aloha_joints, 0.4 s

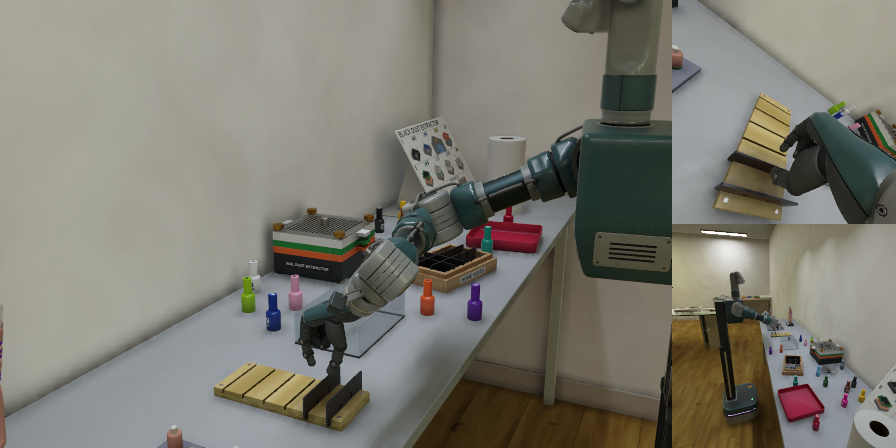R joints 66 -2 -90 92 25 -106 104, 491 167 970, 9 -3 -100, 95 -29 10, 14, tips 15 27 124, 15 67 126, 6 43 74, -10 40 66, -21 39 60. Torso joints 787. Base. Camera 108 1100 1488, 34 -90 -27, -94 -35 -2
[1.157, -0.042, -1.567, 1.606, 0.444, -1.847, 1.823, 0.14, 0.015, 0.027, 0.124, 0.015, 0.067, 0.126, 0.006, 0.043, 0.074, -0.010, 0.040, 0.066, -0.021, 0.039, 0.060, 0.787, 0.000, 0.000, 0.000]

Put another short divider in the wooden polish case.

[1.140, -0.037, -1.581, 1.596, 0.428, -1.824, 1.825, 0.08, 0.015, 0.031, 0.124, 0.015, 0.062, 0.126, 0.006, 0.044, 0.074, -0.010, 0.040, 0.066, -0.021, 0.040, 0.059, 0.787, 0.000, 0.000, 0.000]
